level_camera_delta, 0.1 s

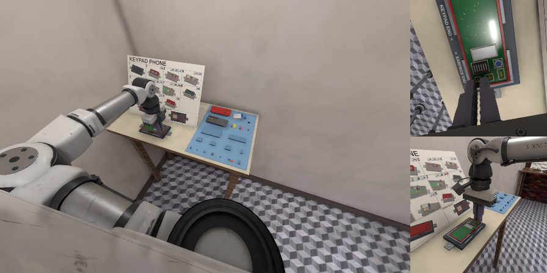R -222 493 460, 0 100 1, 34 -1 94, 6. Camera 532, 0 77 64, 100 0 0

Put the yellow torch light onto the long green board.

R500505500500501501501
